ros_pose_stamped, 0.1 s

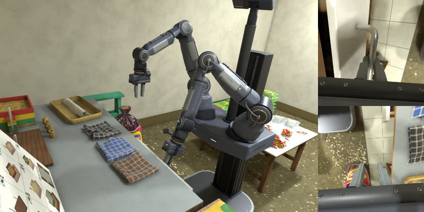R 410 -319 952, 0 0 -100, 100 1 0, 28. L 449 8 702, 42 0 -91, -91 0 -42, 12. Base. Camera 1045 675 1390, -57 -72 -39, -80 59 7
right_pose: {position: {x: 0.4104, y: -0.3191, z: 0.9517}, orientation: {x: -0.704, y: -0.710, z: 0.001, w: 0.002}}
right_gripper: {position: 0.0279}
left_pose: {position: {x: 0.4493, y: 0.0078, z: 0.7024}, orientation: {x: -0.689, y: 0.692, z: -0.153, w: 0.152}}
left_gripper: {position: 0.0118}
base: {forward: 0.0000, left: 0.0000, turn_left: 0.000}

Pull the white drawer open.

right_pose: {position: {x: 0.4102, y: -0.3193, z: 0.9518}, orientation: {x: -0.704, y: -0.710, z: 0.001, w: 0.002}}
left_pose: {position: {x: 0.4393, y: 0.0069, z: 0.7019}, orientation: {x: -0.693, y: 0.690, z: -0.148, w: 0.148}}
left_gripper: {position: 0.0002}
base: {forward: 0.0001, left: 0.0000, turn_left: 0.000}
